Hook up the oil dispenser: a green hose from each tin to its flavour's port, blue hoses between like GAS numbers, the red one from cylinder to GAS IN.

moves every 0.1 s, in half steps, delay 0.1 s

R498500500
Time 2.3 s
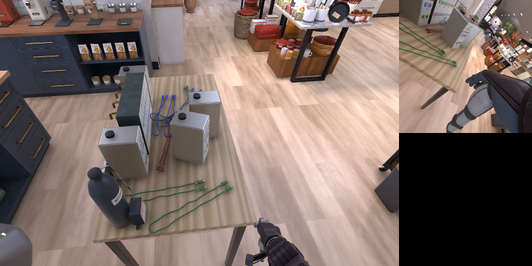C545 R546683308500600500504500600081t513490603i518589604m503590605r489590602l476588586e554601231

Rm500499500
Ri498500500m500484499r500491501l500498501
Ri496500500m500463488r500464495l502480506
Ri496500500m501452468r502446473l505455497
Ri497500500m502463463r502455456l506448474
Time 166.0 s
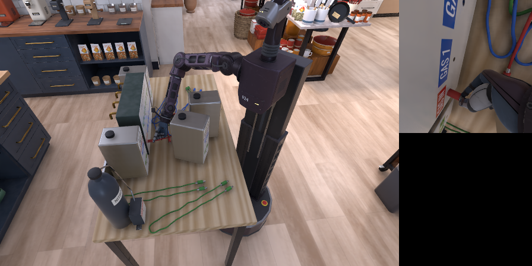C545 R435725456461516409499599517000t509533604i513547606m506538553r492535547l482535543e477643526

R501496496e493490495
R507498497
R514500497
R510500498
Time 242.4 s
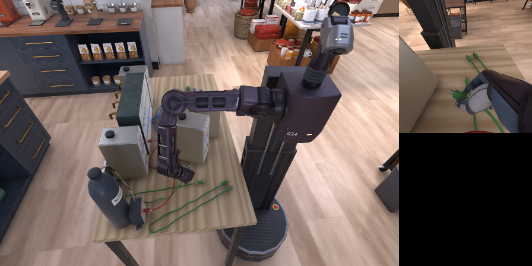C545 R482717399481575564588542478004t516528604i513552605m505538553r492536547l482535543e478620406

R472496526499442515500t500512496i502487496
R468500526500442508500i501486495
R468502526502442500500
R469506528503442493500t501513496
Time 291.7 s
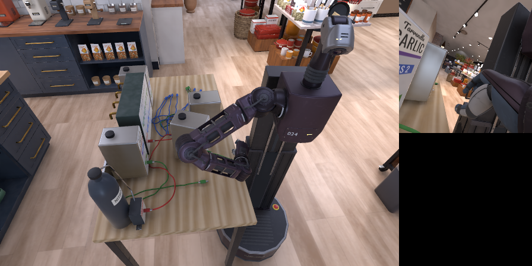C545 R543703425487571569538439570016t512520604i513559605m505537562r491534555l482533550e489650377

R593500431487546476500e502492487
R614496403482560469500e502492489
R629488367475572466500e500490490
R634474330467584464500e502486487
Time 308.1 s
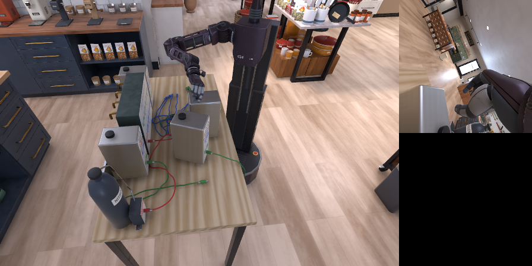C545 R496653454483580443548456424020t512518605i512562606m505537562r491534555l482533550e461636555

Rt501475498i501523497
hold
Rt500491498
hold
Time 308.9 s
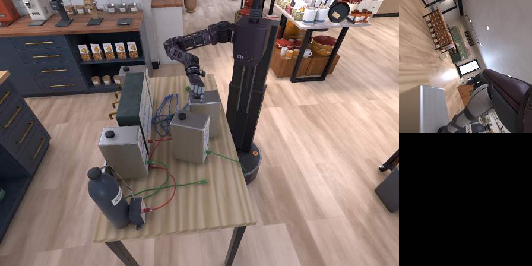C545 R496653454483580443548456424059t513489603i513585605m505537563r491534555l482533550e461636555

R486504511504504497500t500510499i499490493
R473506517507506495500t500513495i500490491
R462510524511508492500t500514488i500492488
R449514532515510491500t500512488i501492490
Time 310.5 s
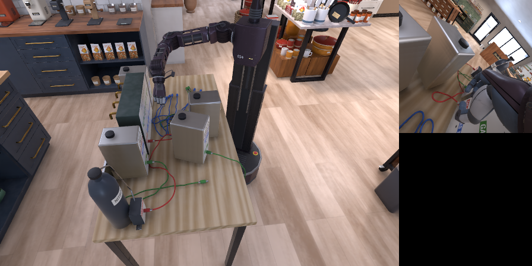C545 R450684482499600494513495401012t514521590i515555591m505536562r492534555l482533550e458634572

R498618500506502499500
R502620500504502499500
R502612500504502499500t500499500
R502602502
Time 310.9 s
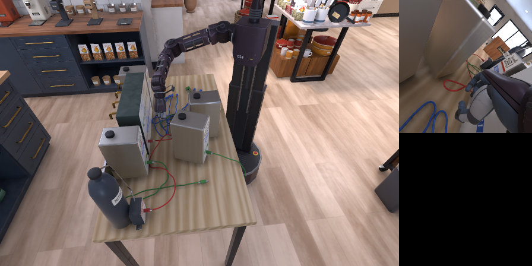C545 R449708482501600499512499401013t515521591i515558592m505537563r492533556l482533550e460642567

R502590502
R502572502
R502556500
R502542502
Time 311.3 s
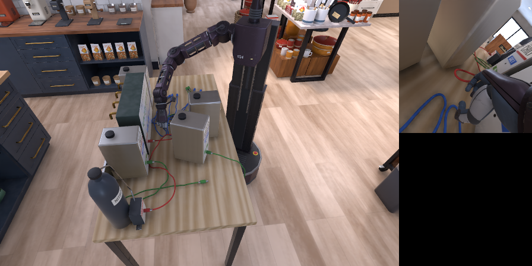C545 R449726482501600500512500401014t515521590i515558592m505537563r492533556l482533550e465652561

R504528501
R504512499
hold
R502498500
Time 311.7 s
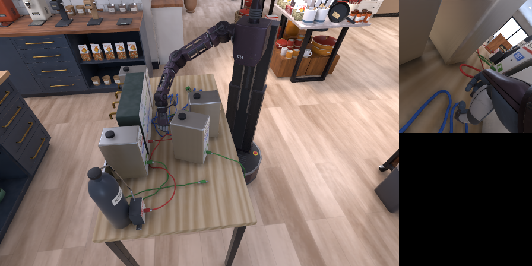C545 R449731482501600500511500401014t515521590i515558592m505537563r492533556l482533550e467656559

hold
R502498502
hold
hold
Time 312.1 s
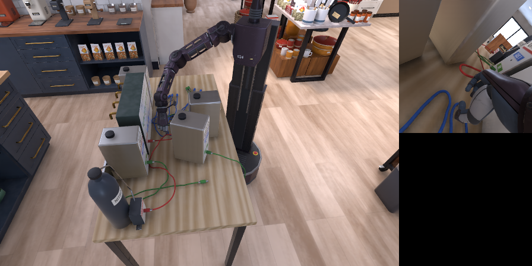C545 R449731482500600500511500401014t515521590i515558592m505537563r492533556l482533550e467656559

hold
hold
hold
hold
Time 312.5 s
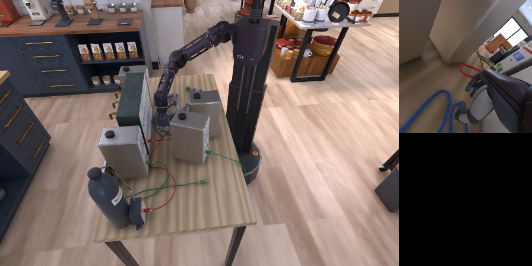C545 R449731482500600500511500401014t515521590i515558592m505537563r492533556l482533550e467656559

hold
hold
hold
hold
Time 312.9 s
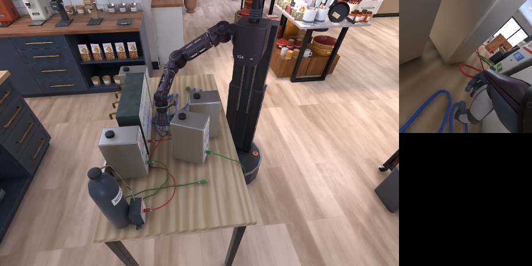C545 R449731482500600500511500401014t515521590i515558592m505537563r492533556l482533550e467656559

hold
hold
hold
hold
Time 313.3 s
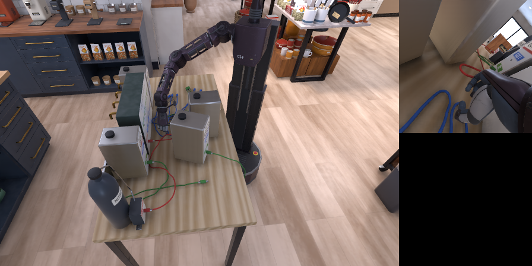C545 R449731482500600500511500401014t515521590i515558592m505537563r492533556l482533550e467656559

hold
R513506502500488502500t500501500i500499500
R523512504500474502500
R536522505500458500500
R544528508500450500500
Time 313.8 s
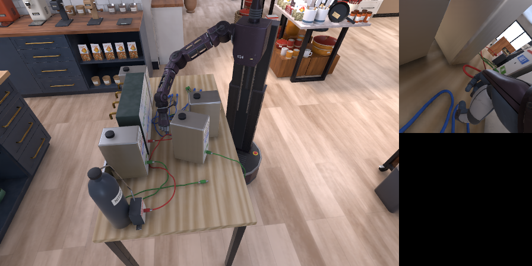C545 R451732483500600500520500402013t515521590i515557592m505537563r492533556l482533550e468658559

R542532506500454500500
R531532504500464500500
R517532503500480500500
R509530502
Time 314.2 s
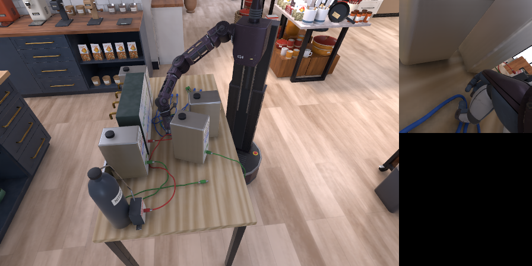C545 R458739484500600500549500413012t515522590i515557592m505537563r492533556l482533550e472663554

R502522502500498502500
R502514502
R502508500
R502504502t500504500i500496501
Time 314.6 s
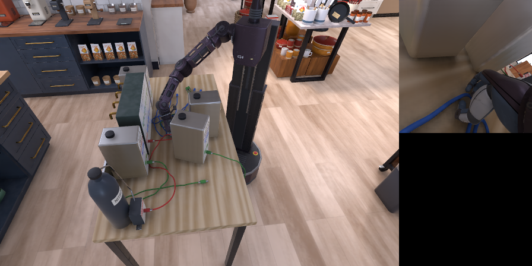C545 R459743484500600500552500415012t515522590i515556591m505537563r492533556l482533550e476666550

R502504502
Ri500496501
Rt500503500i500496501
Ri500496501
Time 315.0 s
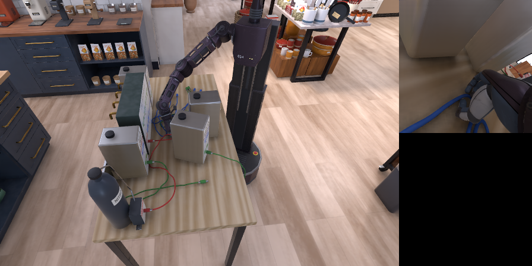C545 R459744484500600499552500415007t515525590i515553591m505537563r492533556l482533550e476666549

Rt500502500i500496501
Rt500497500i501496501
Ri501496501
Ri501496501
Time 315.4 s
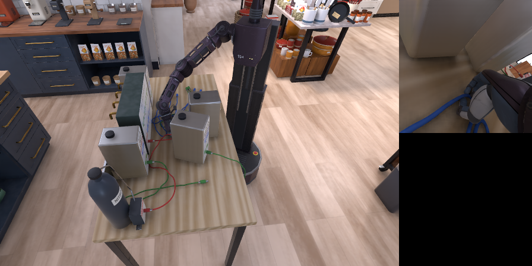C545 R459744484500600500552500415003t515527590i515549591m505537563r492533556l482533550e476666549

Ri500496501
Ri500496501
Ri500496500
hold
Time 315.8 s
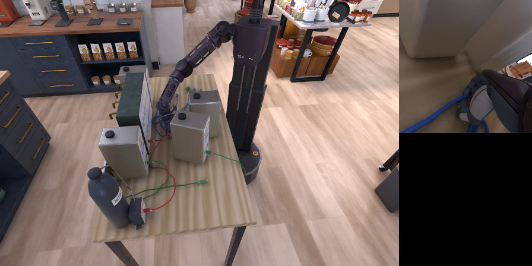C545 R459744483500600500552500415004t515524590i516544591m505537563r492533556l482533550e476666549

Ri500496499
Rt500502500i500499500m500500499r500500499
Rt500505499i500497498m500500497r500500497l500500498
Rt501506499i501497498
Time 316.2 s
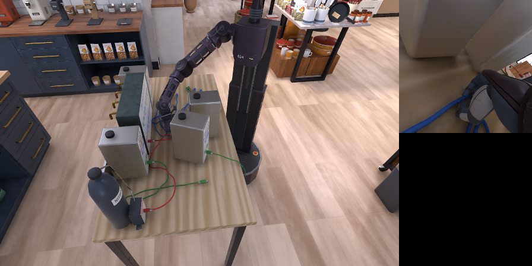C545 R459744484500600500552500415001t515524590i517540590m505537563r492533556l482533550e476666549

R500494502m500500497l501500498
R502486500t501505500i501496499m500500497r500500498l501501498e487486509
R502480500r500500498
R504476501t500505499i500496498m500500497r500500498l500500498
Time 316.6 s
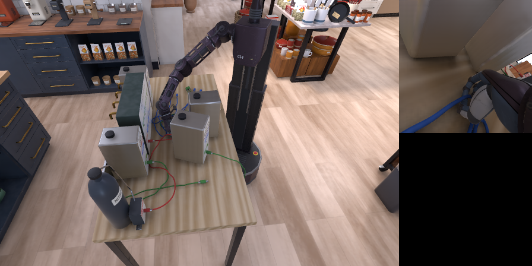C545 R459743484499600500552500415000t515529589i518538589m505537559r492533553l483533547e475665550

R502472502r500500498l500500498
R502470502t500505498m500500497r500500498
R502480502r500500498l500500498
Rm500500498r500501498l500501498
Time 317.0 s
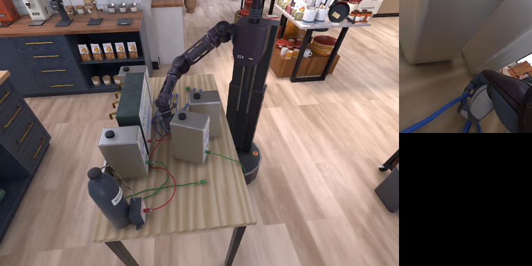C545 R459738484499600500552500415000t515530590i517538590m505537556r492533550l482533545e472662553

Rm500501498
Rr500501499
R502492502r500501499l500501499
R502482502502502500500
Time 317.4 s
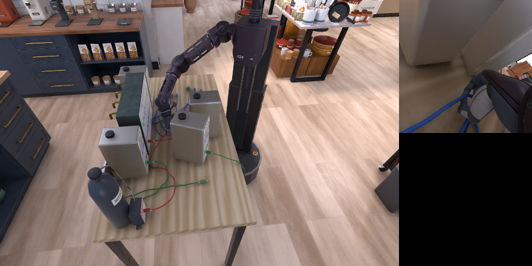C545 R459737484499600500552500415000t515530590i517538590m505538553r492534548l482534543e471661554

R502464500504508497500
R502450500503512495500r500501499
R502434500506518491500
R500420500508522488500
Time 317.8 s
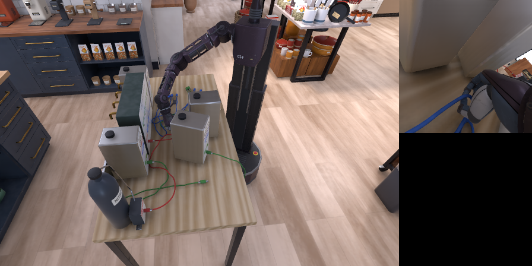C545 R459731484501600502548501412000t515530590i517538590m505538553r492535548l482535543e468658557

R500414500510526486500
R500412500509530484500r499501500
R502412500509532482500e480454524
R502412500509532482500e481452520
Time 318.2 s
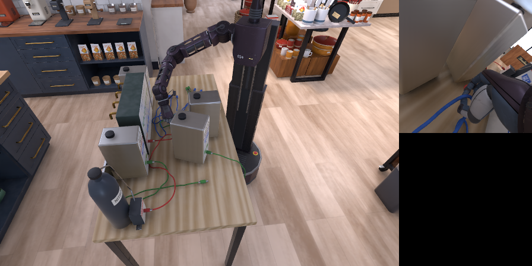C545 R459714484511599507532503405000t515530590i517538590m505538553r492536547l482535542e463649562

R500414500508532480500
R500414500506532480500
R500412502504530481500
R500412502505528483500
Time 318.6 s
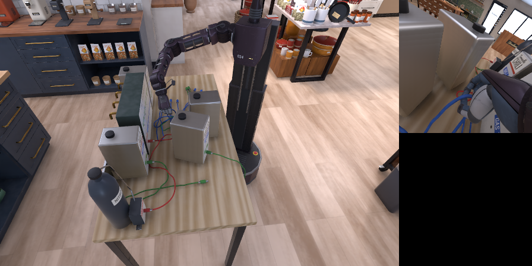C545 R459697484526596508510505401000t515530590i517538590m505538553r491536547l482535542e460640566

R501412504505526483500
R501414506503522483500
R503414507501520484500
R502414512501520485500
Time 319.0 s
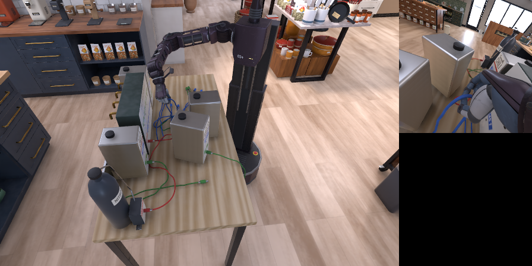C545 R459679485538592504492508401000t515530590i517538590m505538553r491536547l482535542e458634570

R503414514501522484500
R503414514500524480500
R502416512498524480500e499472525
R502414512498524478500
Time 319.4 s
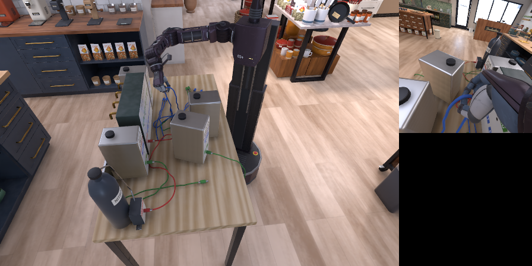C545 R459662487549587498478510403000t515530590i517538590m505538553r491536547l482535542e458629575

R503416514498526478500
R503416514496526478500
R503414514494526481500
R503414514494524481500t501505498
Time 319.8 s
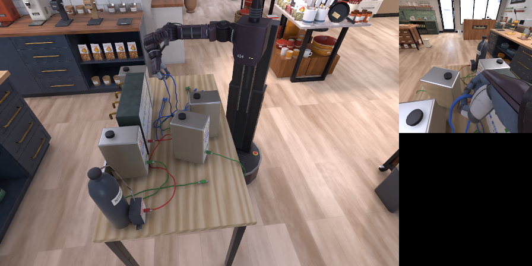C545 R459645489560579486462512408000t514530590i517538590m505538553r491536547l482535542e458624580

R505414513494526479500
R505416513492526479500
R505422513492524481500
R504432511493520485500
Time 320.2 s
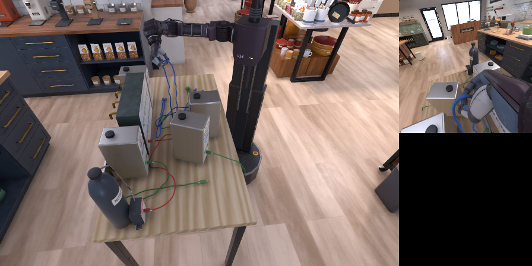C545 R460627491566569471448515416000t514530590i517538590m505538553r491536547l482535542e458620585

R504448509494514489500
R503464506497510493500
R503480504497506494500
hold
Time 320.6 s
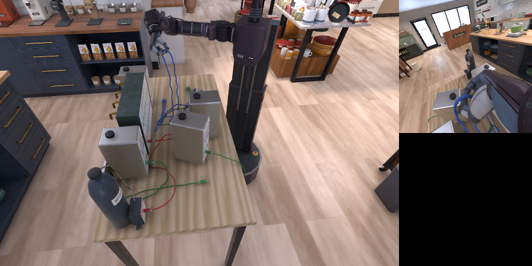C545 R460616493568562460440516422000t514530590i517538590m505538553r491536547l482535542e458619587

hold
hold
hold
hold
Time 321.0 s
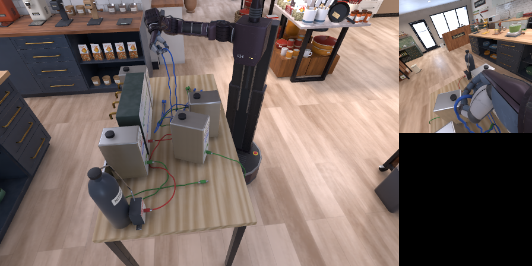C545 R460615493568561459439516422000t514530590i517538590m505538553r491536547l482535542e458619587

hold
hold
hold
hold
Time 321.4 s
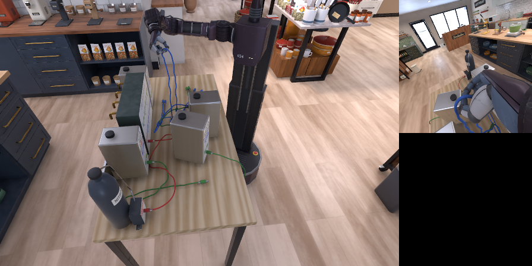C545 R460615493568561459439516422000t514530590i517538590m505538553r491536547l482535542e458619587

hold
hold
hold
R502496510
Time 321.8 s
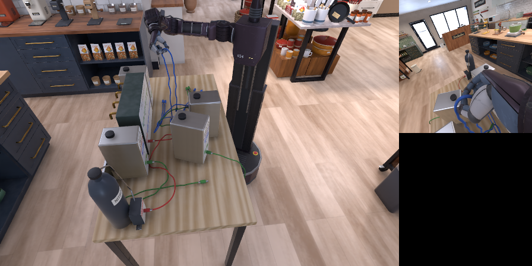C545 R460615493568561459439516422000t514530590i517538590m505538553r491536547l482535542e458619587

R503498524
R501498547500502500500
R500498565500504498500
R500498584497504496500e523500579
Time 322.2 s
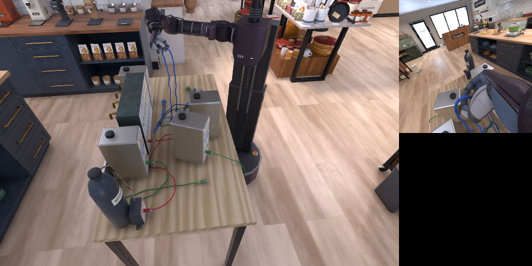C545 R459615497568561459439516423000t514530590i517538590m505538553r491536547l482535542e459618592

R500498594497504496500e531500588
R498498598497506496500e537500589
R496498598497508496500e546502589
R498498598497508496500e548504580
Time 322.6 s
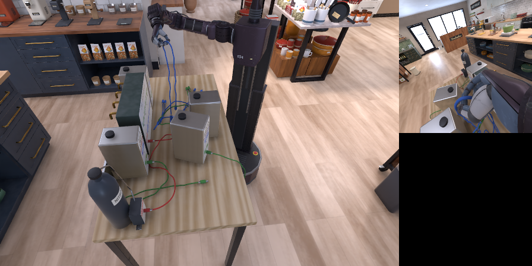C545 R459615516567558455436516425000t514530590i517538590m505538553r491536547l482535542e466618609

R496498598499506496500
R496498598499506496500
R496500596497506496500
R498500586497506496500
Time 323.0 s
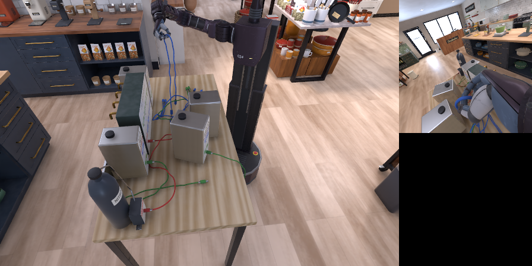C545 R457615536566556450432516428000t514530590i517538590m505538553r491536547l482535542e476619625

R499500571497504496500
R498500553500504498500e534498528
R498500533e524492520
R501498514e514492511
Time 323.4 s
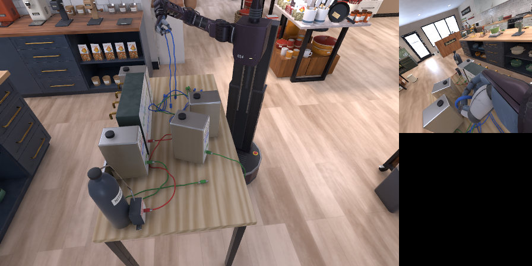C545 R457615551565553446430516431000t514530590i517538590m505538553r491536547l482535542e486621634

hold
hold
hold
hold
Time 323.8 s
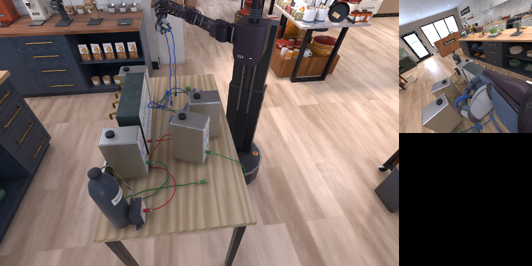C545 R457615554565553446429516431000t514530590i517538590m505538553r491536547l482535542e487620635

hold
hold
hold
hold
